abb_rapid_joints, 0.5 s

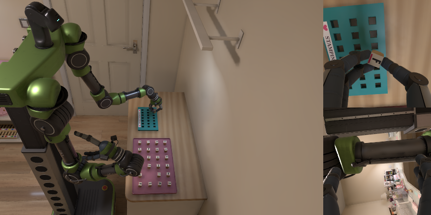R joints 17 0 129 0 108 0, 176 -250 582, -95 29 -11, 10 -4 -99, 126, tips 0 -75 146, 12 74 147, -12 74 147. L joints 29 13 74 23 -53 130, 560 463 93, 1 14 -99, 99 -17 -1, 12, tips 0 14 144, 12 -18 147, -12 -11 145. Torso joints 785. Base. Camera 389 -869 1410, 12 71 -69, 99 -7 10
T_ROB_R: MoveAbsJ [17.3,-0.1,128.8,0.0,107.6,0.2], vmax, fine, tool0;
T_ROB_R: g_MoveTo 126.1;
T_ROB_R: Set_thumb [0.0,-74.8,145.6];
T_ROB_R: Set_index [11.5,73.6,146.7];
T_ROB_R: Set_middle [-11.5,73.6,146.7];
T_ROB_L: MoveAbsJ [28.7,13.2,74.0,22.7,-52.9,130.5], vmax, fine, tool0;
T_ROB_L: g_MoveTo 11.5;
T_ROB_L: Set_thumb [0.0,13.9,144.1];
T_ROB_L: Set_index [11.5,-18.0,146.5];
T_ROB_L: Set_middle [-11.5,-11.5,144.9];
Set_torso [784.7];
Set_base [0.0,0.0,0.0];

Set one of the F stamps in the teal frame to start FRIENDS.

T_ROB_R: MoveAbsJ [17.3,-0.2,128.8,0.1,107.6,0.3], vmax, fine, tool0;
T_ROB_L: MoveAbsJ [35.4,21.8,56.9,22.7,-45.6,130.6], vmax, fine, tool0;
T_ROB_L: g_MoveTo 0.0;
T_ROB_L: Set_thumb [0.0,5.4,140.4];
T_ROB_L: Set_index [11.5,-3.9,141.5];
T_ROB_L: Set_middle [-11.5,-10.2,144.5];
